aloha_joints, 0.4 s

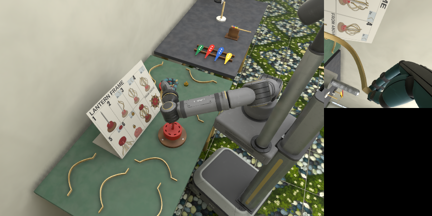R joints 75 -52 124 78 -38 89 37, 351 293 326, 14 -94 -31, 98 8 18, 0, tips 13 34 104, 19 43 106, 8 45 104. Torso joints 583. Base. Camera -162 863 1066, 46 -44 -77, -69 -72 0
[1.306, -0.913, 2.168, 1.363, -0.670, 1.560, 0.654, 0.00, 0.013, 0.034, 0.104, 0.019, 0.043, 0.106, 0.008, 0.045, 0.104, 0.583, 0.000, 0.000, 0.000]

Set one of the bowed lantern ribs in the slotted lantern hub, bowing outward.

[1.262, -1.047, 2.179, 1.260, -0.712, 1.509, 0.521, 0.00, 0.019, 0.063, 0.088, 0.016, 0.028, 0.098, 0.004, 0.032, 0.097, 0.583, 0.000, 0.000, 0.000]
